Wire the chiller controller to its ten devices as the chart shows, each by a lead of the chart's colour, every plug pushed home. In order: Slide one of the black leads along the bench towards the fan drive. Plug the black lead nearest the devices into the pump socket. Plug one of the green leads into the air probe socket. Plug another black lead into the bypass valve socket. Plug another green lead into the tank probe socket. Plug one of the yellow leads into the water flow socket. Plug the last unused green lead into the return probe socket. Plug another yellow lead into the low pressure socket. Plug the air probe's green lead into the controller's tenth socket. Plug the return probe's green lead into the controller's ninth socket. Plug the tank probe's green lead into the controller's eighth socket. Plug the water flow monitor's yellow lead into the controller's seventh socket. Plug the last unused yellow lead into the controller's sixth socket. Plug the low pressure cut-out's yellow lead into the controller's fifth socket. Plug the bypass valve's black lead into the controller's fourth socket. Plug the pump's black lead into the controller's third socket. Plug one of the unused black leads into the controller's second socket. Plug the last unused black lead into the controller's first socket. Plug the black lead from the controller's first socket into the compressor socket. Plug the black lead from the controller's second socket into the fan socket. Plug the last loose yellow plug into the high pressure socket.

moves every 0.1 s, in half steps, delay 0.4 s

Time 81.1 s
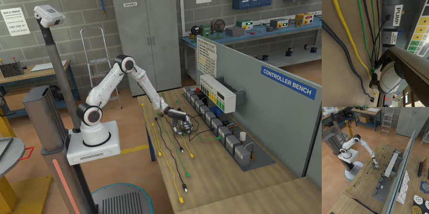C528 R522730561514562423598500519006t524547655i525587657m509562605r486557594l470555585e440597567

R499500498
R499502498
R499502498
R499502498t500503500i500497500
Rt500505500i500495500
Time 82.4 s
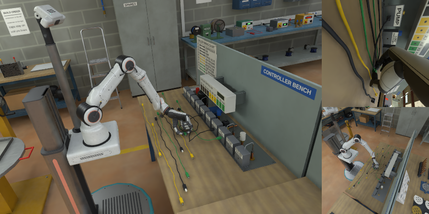C528 R523731562515562423598500518001t525551655i525584657m509562605r486557593l470555584e440597568

Rt502518491m500500496r500500496
Ri501480488m500500496r500501496l500501497
Rm500500496r500501496l500501497
Rm500500496r499501496l500501497
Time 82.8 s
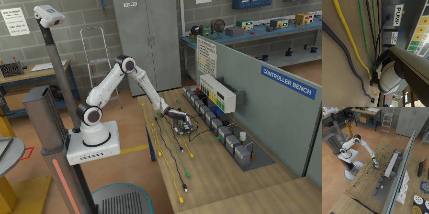C528 R523730561515562423598499518000t525553653i529582657m509562598r486557588l470556579e441597568

Rm500500496r499501496l500501497
R499496498500500500500
R497490497m500502498r500502498l500501498
R497482497498498501500
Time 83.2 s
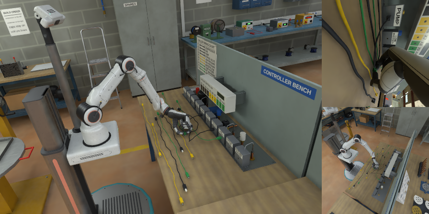C528 R523731562515562423598499518000t524553654i525582657m509562593r486558583l470558575e441598568

R497468500498496501500
R497456505500494500500m500501499r499502499
R495452515502486496500
R494454524502480496500
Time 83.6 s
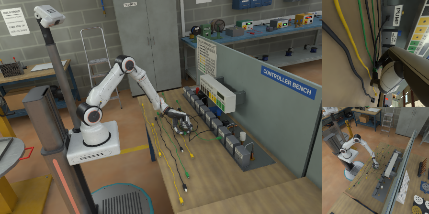C528 R523729562515562423598499519000t524553654i525582657m509563590r486559580l469559572e440596567

R492454533502474493500
R492452539503470492500
R490450543506468492500
R492448542508466493500
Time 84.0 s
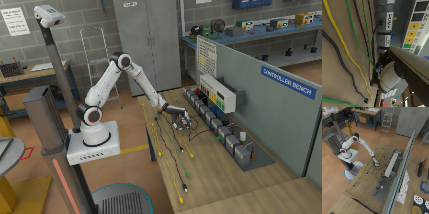C528 R522720565524562425596497529000t524553654i525582657m509564589r485561579l469559572e434589564

R491448545508466493500
R491448545509468492500
R493448546509466492500
R494450548510466494500
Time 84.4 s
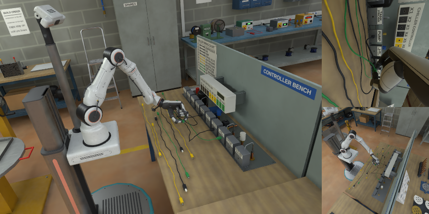C528 R522709575545562436586490551000t524553654i526582657m509564589r485561579l469559572e426580559

R492456552509466495500
R493464556507466496500
R493478562506464498500
R493490565504464502500
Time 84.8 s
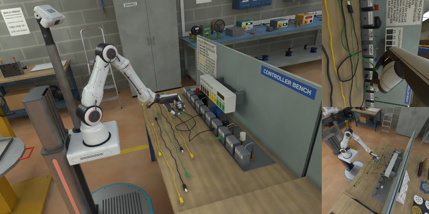C528 R521698587563562453569483570000t524553654i526582657m509564589r485561579l469559572e418573553

R493502568503464503500
R495510571500464503500
R494522575498464504500
R494526575498464504500
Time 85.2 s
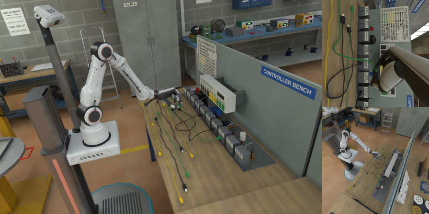C528 R520693602574562472549480585000t524553654i526582657m509564589r485561579l469559572e416571549

R494528575497464505500
R495530576495462504500
R499530575494464502500
R508532573494464502500
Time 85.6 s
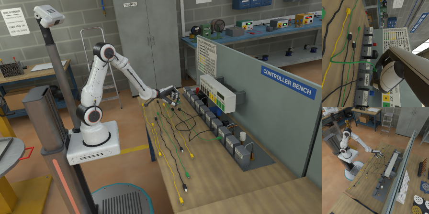C528 R519697620578562490526483595000t524553654i526582657m509564589r485561579l469559572e420574553

R524532567493466501500
R539534556490470498500
R548532543490474498500
R549528529492480497500
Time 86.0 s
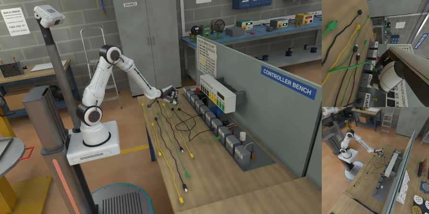C528 R519704638577563506500490599000t524553654i526582657m509564589r485561579l469559572e426580558

R540518515496488495500
R525508507497492497500
R511502501
hold
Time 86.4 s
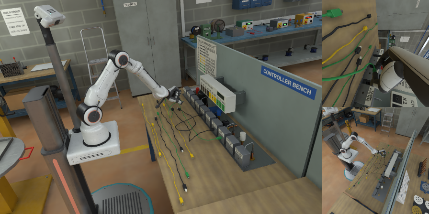C528 R529711648577563514482499598000t524553654i526582657m509564589r485561579l469559572e436589563

hold
hold
hold
hold
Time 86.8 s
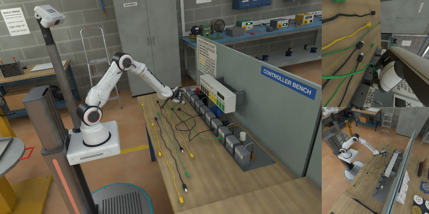C528 R532713649577562516479501598000t524553654i526582657m509564589r485561579l469559572e438592564

R500496500
R498496501
hold
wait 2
R505502490
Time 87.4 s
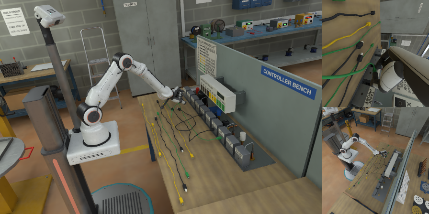C528 R532712650577562516479501598000t524553654i526582657m509564589r485561579l469559572e438592564

R512508484
R525520470
R534528457502498499500
R540534449
R543534452
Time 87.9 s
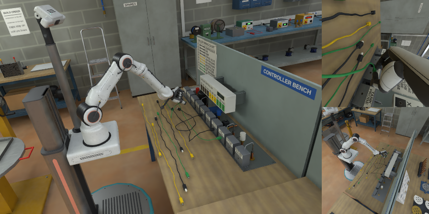C528 R534713648577562516479501598000t524553654i526582657m509564589r485561579l469559572e439593563

R538526464
R531516478
R528504489
R524502495
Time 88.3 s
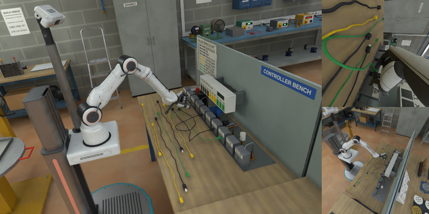C528 R542721639577561517478500598000t524553654i526582657m509564589r485561579l469559572e447598560

R518498500
R511498501
R506496500
R504496499
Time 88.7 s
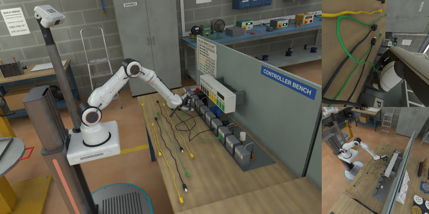C528 R549723636577561517478500597000t524553654i526582657m509564589r485561579l469559572e450602559

R504496499502500499500
R506498500
R504498499
hold
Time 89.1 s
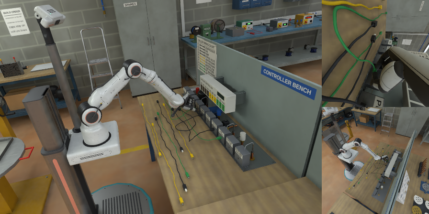C528 R551724636577562517478500598000t524553654i526582657m509564589r485561579l469559572e451603559

R504498499
hold
hold
hold
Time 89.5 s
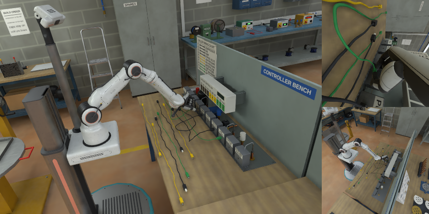C528 R551724636577561518478500597000t524553653i526582657m509564589r485561579l469559572e451604559

R500496500
R498496501
R498498504
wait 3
R495496497
R492496494
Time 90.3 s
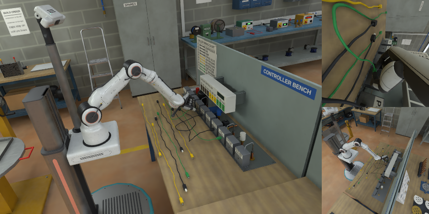C528 R551724637577561517478500598000t524553653i526582657m509564589r485561579l469559572e451604559

R495494494
R500492494
R505494496
R506496498
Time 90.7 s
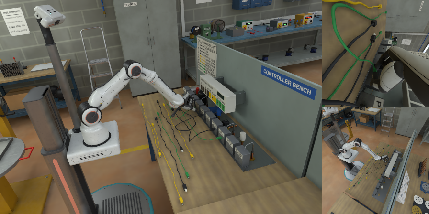C528 R551724637577561517478500598000t524553654i526582657m509564589r485561579l469559572e451603559

R504498499
hold
R503498500
hold
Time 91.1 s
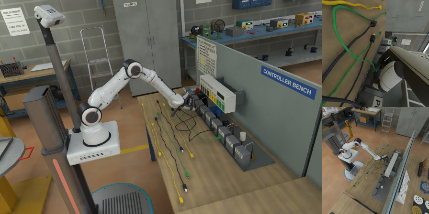C528 R551723636577561518478500598000t524553654i526582657m509564589r485561579l469559572e451603559

hold
R496498498
R492500497
R492504497
R497504497
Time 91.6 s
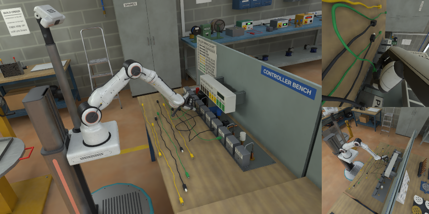C528 R551723636577561517478500598000t524553653i526582657m509564589r485561579l469559572e451603559

R503504497
R504500499
R504498499
R503498500
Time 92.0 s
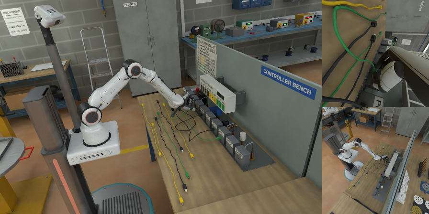C528 R551724636577561518478500598000t524553654i526582657m509564589r485561579l469559572e451603559

hold
hold
R504498499
hold
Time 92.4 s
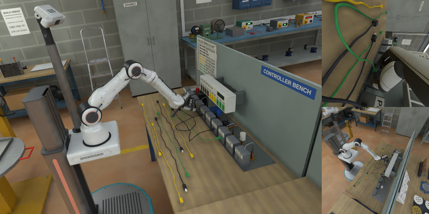C528 R551724636577561518478500598000t524553653i526582657m509564589r485561579l469559572e452604559

hold
R507498499
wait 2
R499498498
R493496495
R492496494
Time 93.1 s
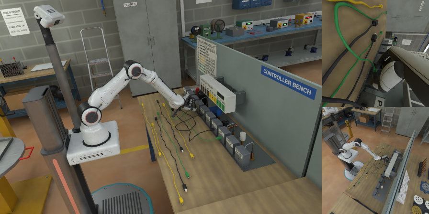C528 R552724637577561518478500597000t525553653i526582657m509564589r485561579l469559572e452604559

R496492493
R503492495
R505496496
R504498499
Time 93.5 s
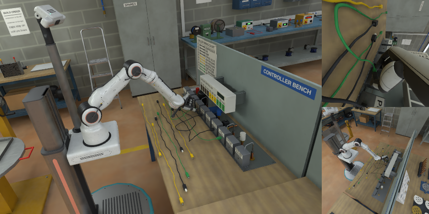C528 R551724636577561518478500598000t524553653i526582657m509564589r485561579l469559572e451603559

hold
hold
R500496500
hold
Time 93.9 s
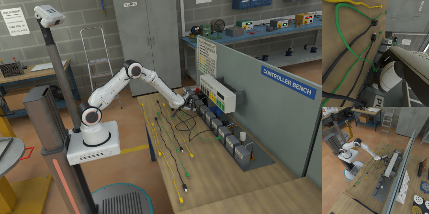C528 R552724636577561518478500598000t524553653i526582657m509564589r485561579l469559572e452603559

hold
hold
R502496499
R503496500
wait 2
R506498500
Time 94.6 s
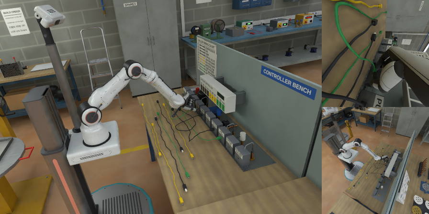C528 R552724636577561517478500598000t525553654i526582657m509564589r485561579l469559572e452604559

R510498502
R511498504
R511498504
R514498504
R517498504
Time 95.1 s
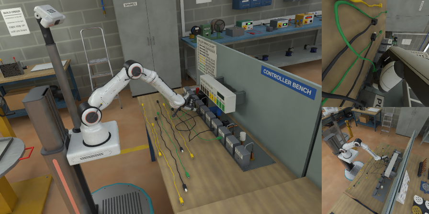C528 R553724636577561517478500598000t525553653i526582657m509564589r485561579l469559572e452604559

R518498503
R515498502
R510498502
hold
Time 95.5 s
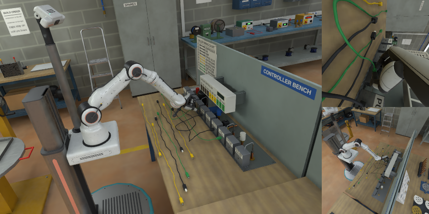C528 R554724636577561517478500598000t525552653i526582656m509564589r485561579l469559572e453605559

hold
R503498500
R500498497t502515493i503485493
R499498498t501505498i501495498
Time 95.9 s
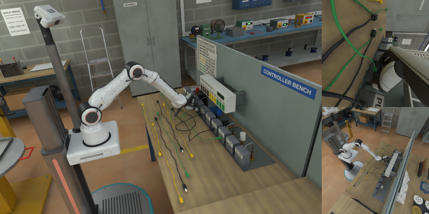C528 R556724637577561517478500598000t525552654i526582656m509564589r485561579l469559572e453606559

Rt500499500i499500500
Rt500498500i499502500
Rt500498500
Rt500498500i500502500
hold
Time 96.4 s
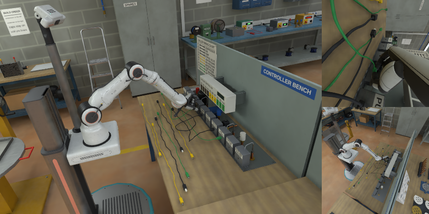C528 R556724637577561517478500598000t525552654i527581656m509564589r485561579l469559572e453606559

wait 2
R490498495t499499500r501500500l499500500
R479498494500500503500
R469498495i500501500m500498505r501499502l500499502
R466498495500500503500t500500501m500499507
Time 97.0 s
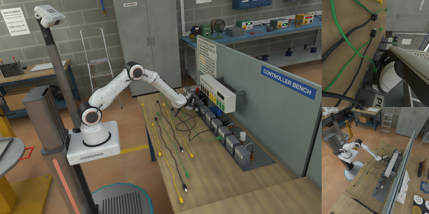C528 R556724637577561517478500598004t525549654i526584656m509564589r485561579l469559572e453606559

R471500494498500504500m500498510r499497509l502498507
R476498494m500499508l501499505
R486496496500500503500t500499500m500499507r499499505
Rm500500503r500500503l500500502
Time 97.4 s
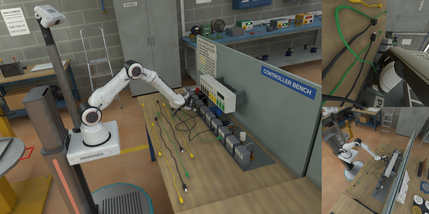C528 R550724636576562517478500598005t525548654i526585656m509563593r487560581l468558574e451603559

Rm499500503r500500503l500500502
Rt500503500i500498500m499500503r500499505l501498506
Rt500505500i500496500
Ri500496500
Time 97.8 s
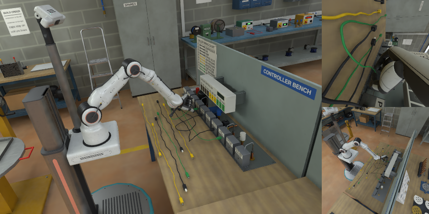C528 R547724636575564517478500598005t525547654i526586656m509562602r486558588l469557579e450601559

Rt500504500i500495500r500500501
Ri500495500
Rt499503500i500495500
R499498498t500503500i501495500
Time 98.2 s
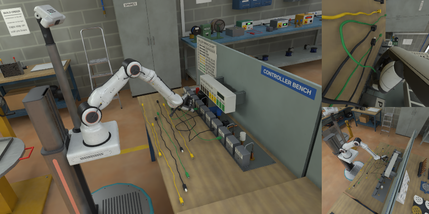C528 R547724636575564517478500598000t525551654i526583656m508561605r486557593l469555585e450601559

Rt500504500i501495500
Rt500499500i501495500
R503498500i501494499
R507498499t500504498i500496497
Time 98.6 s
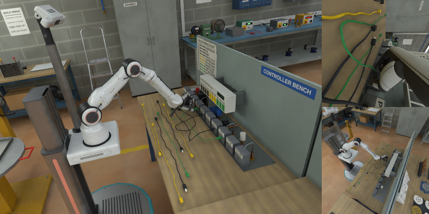C528 R547724636575564517478500598000t524554655i526578657m509561605r486557594l469555585e450601559

R510498499t501513494i501490493m500500497r500501496l501501497
R514496501t502521490i503484489m501500495r500500496l501501496
R515496502t503523488i505480487r500500496
R520496501i504480488m500500495r500500496l501501496
